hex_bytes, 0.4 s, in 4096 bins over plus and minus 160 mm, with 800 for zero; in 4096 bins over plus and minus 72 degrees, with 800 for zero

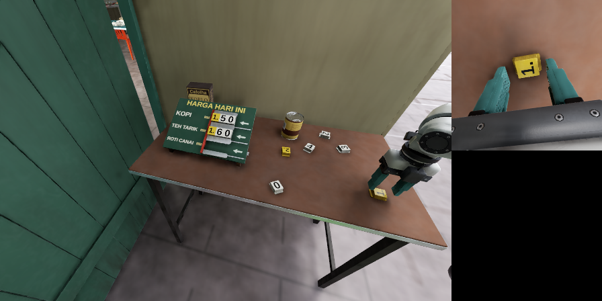R 471 437 310, 0 100 0, 94 0 -34, 52. Base. Head -49 43. Camera 477, 0 68 73, 100 0 0

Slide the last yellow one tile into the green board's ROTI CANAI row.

7F68028C7800800800B67800800800800800
